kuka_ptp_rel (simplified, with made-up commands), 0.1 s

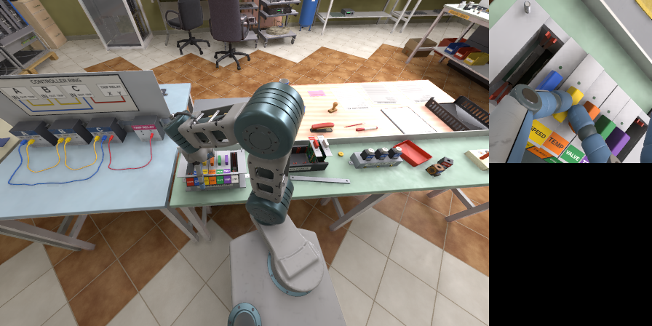R joints -22 -39 -1 127 27 42 134, 473 279 171, 36 -4 -93, -5 -100 2, 1, tips 0 -11 158, 124 0 139, 0 9 157, -124 0 138. Torso joints 575. Base. Camera 12 155 738, 59 -6 -81, -10 -99 0

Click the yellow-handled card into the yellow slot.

PTP_REL {A1 0.06, A2 0.11, A3 0.69, A4 0.43, A5 -0.46, A6 -1.04, A7 0.50}
GRIP(0.0)
SET_index({index_x -1.3, index_y 0.0, index_z 1.3})
SET_ring({ring_x 2.1, ring_y 0.0, ring_z 1.4})
